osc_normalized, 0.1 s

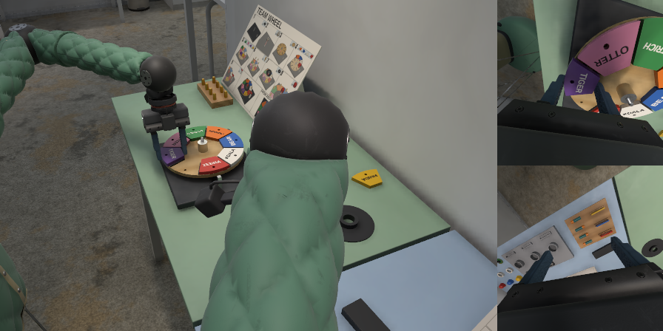R 598 -266 287, 0 0 -100, 11 99 0, 110. L 514 381 61, 2 -20 -98, 99 11 0, 56. Base. Camera 474 -559 706, 20 77 -60, 97 -26 -1

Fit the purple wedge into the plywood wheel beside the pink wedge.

[0.000, 0.000, 0.000, 0.000, 0.000, 0.000, -1.00, 0.008, 0.001, 0.000, 0.000, 0.000, 0.000, 0.15, 0.000, 0.000, 0.000]
